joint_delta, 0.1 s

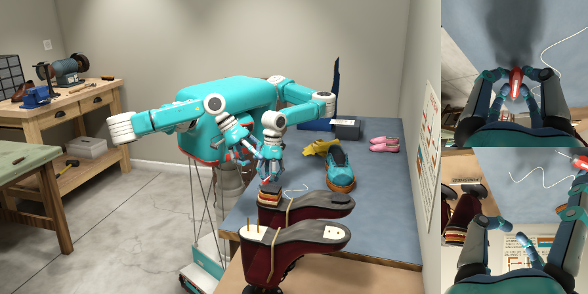R joints 68 89 -41 127 89 -70 -10, 459 -287 200, 51 24 -83, 23 89 40, 12, tips 0 -13 111, 96 0 109, 0 13 111, -95 0 110. L joints 93 11 -72 89 -97 80 155, 372 -121 54, 5 -19 -98, 53 84 -14, 29, tips 0 25 125, 17 0 123, 0 -17 122, -20 0 122. Torso joints 321. Base. Camera 1225 -1034 668, -72 59 -36, 65 76 -6

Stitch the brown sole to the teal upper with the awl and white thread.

R502497499499498498502499t500500499i501500500m500500500r498500499 L500501500502500500501487t500498499i498501499m499529479r531500480 B497496555
